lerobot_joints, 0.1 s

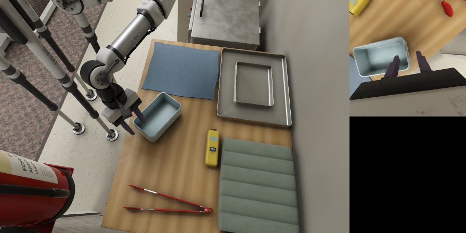R joints -5 104 93 125 105 80 -92, 534 -380 87, 36 -21 -91, -51 -86 0, 44. Torso joints 603. Camera 699 -609 717, -6 41 -91, 99 16 0
{"j1.pos": -5.1, "j2.pos": 103.9, "j3.pos": 92.9, "j4.pos": 124.7, "j5.pos": 105.2, "j6.pos": 79.9, "j7.pos": -92.4, "grip.pos": 40, "t1.pos": 602.5}

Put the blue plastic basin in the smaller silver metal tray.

{"j1.pos": -4.5, "j2.pos": 102.0, "j3.pos": 96.1, "j4.pos": 123.3, "j5.pos": 108.3, "j6.pos": 78.2, "j7.pos": -91.9, "grip.pos": 40, "t1.pos": 602.6}
